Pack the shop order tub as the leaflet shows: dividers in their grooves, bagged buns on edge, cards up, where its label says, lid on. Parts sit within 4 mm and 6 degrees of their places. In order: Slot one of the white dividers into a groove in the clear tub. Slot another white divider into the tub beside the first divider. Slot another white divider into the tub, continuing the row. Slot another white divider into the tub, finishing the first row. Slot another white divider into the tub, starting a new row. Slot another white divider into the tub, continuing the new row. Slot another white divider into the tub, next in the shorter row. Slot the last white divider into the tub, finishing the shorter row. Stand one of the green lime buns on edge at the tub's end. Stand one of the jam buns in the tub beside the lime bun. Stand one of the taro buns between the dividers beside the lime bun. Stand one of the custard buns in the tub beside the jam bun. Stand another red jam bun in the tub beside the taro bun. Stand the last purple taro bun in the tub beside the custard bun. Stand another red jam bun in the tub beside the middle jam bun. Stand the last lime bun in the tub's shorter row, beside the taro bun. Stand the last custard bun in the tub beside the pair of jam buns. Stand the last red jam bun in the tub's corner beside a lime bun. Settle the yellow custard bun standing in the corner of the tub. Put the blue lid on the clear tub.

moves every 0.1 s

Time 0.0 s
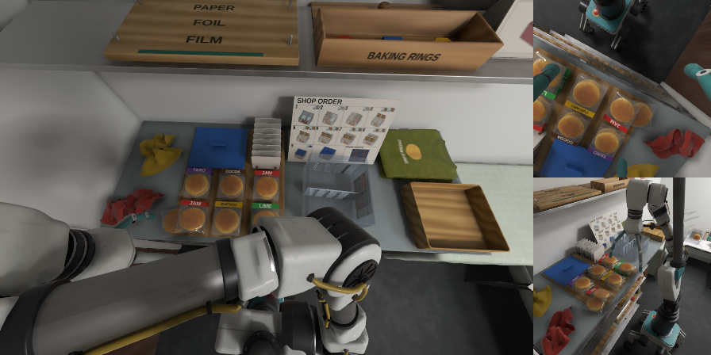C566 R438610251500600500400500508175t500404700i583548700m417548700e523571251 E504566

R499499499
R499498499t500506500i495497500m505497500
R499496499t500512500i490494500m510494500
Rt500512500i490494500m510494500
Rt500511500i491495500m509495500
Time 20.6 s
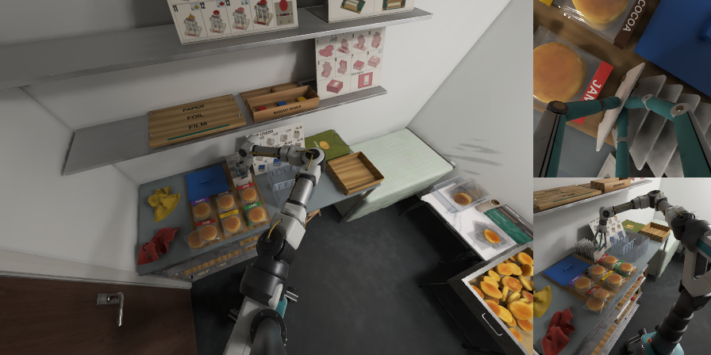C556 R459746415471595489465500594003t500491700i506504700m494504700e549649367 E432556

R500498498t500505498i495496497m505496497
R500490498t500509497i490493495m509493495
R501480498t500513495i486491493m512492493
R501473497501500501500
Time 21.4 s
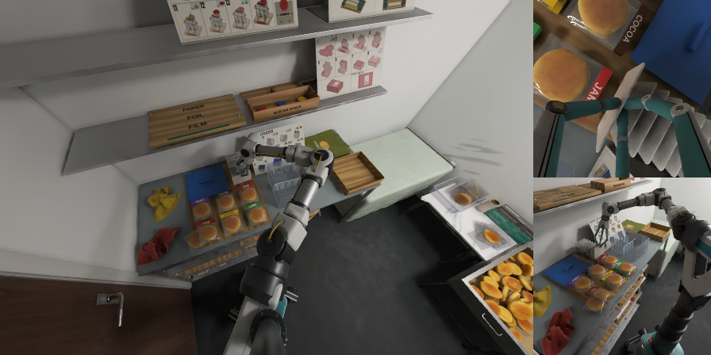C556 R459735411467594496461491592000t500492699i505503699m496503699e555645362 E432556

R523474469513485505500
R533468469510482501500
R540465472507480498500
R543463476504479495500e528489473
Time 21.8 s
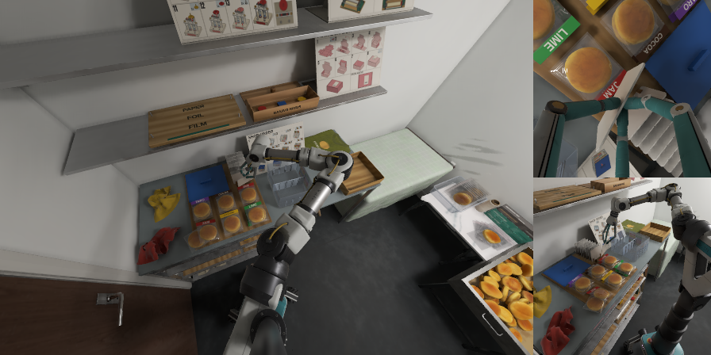C556 R470724402467594500443480579000t500492699i505503699m496503699e568638352 E432556

R545464479502478494500e525493475
R545466481501479493500e521495478
R544468483500479493500
R541472484500479493500
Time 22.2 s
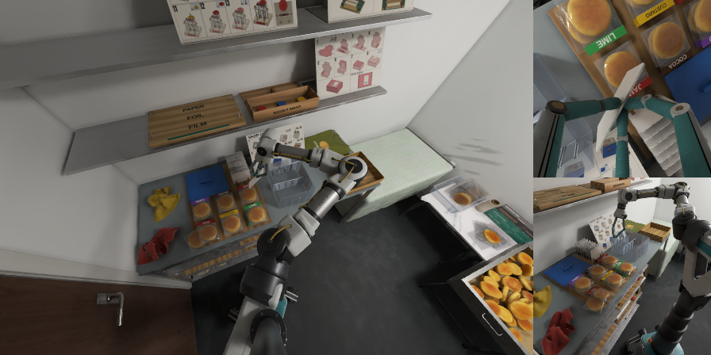C556 R486713396474597495424483562000t500492699i505503699m496503699e576635343 E432556

R539474486499478493500i489491495m510491495
R537478488499478494500
R535481489498478494500
R532485491498479495500
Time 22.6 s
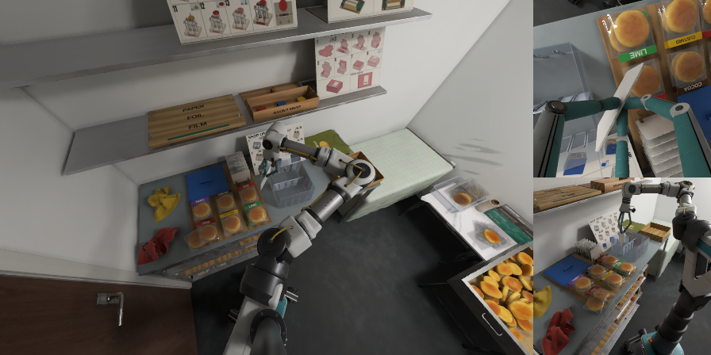C556 R499707391483598488409489540000t500492699i505503699m496503699e580633338 E432556

R531488493497479494500
R529491495497479495500
R527494496496479495500e498504504
R525498498496479496500
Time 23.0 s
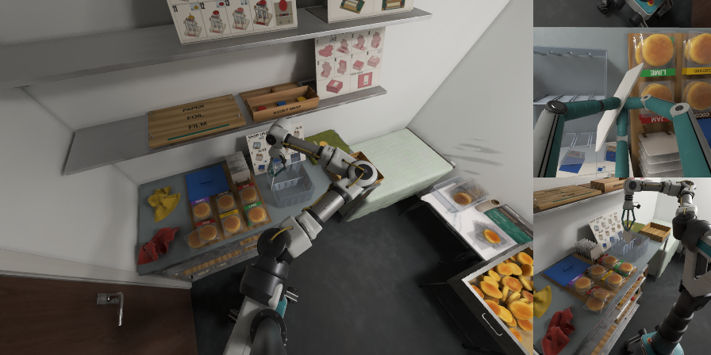C556 R509704390491598482402495520000t500492699i505503699m496503699e581632337 E432556

R523501499496478496500
R522503501495478496500
R520504501495479497500i490490495m510490495
R520505501494480497500
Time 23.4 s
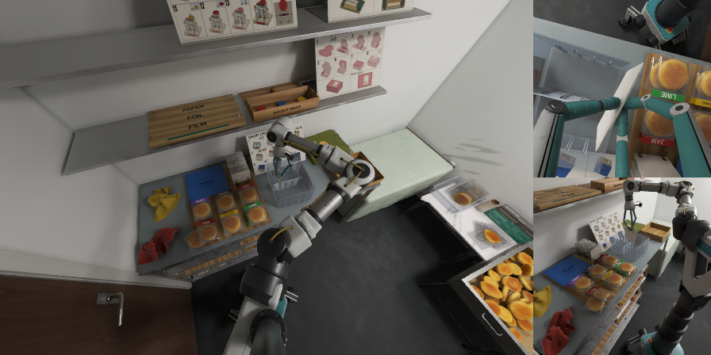C556 R517705389500597476400499495000t500492699i505503699m496503699e580634339 E432556

R519505501495481498500e493498508
R516503501495484498500e492492507
R512502500497488498500e492490506
R506501500498493499500e494492504
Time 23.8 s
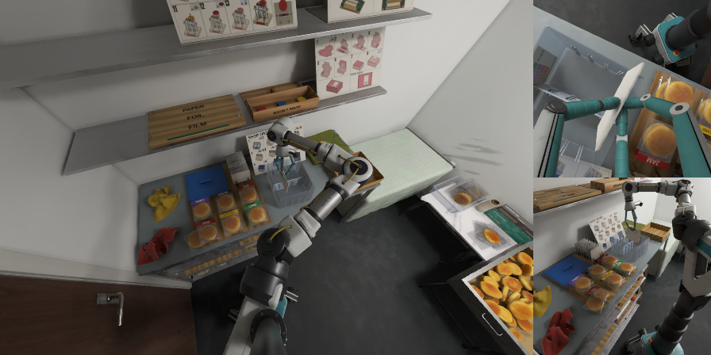C556 R524707390508595470403500474000t500491699i505502699m496502699e578632340 E432556

Re496496503
hold
hold
hold
R499508497500499499500
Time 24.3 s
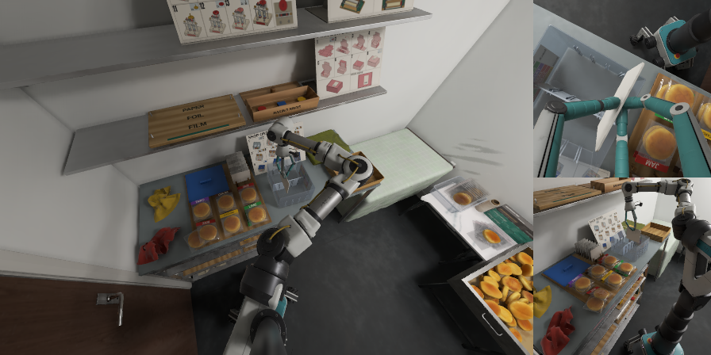C556 R524707390508595470404500472000t500491699i505502699m496502699e577630340 E432556

R499519496
R500532495m509490495
R500539495
R500537495
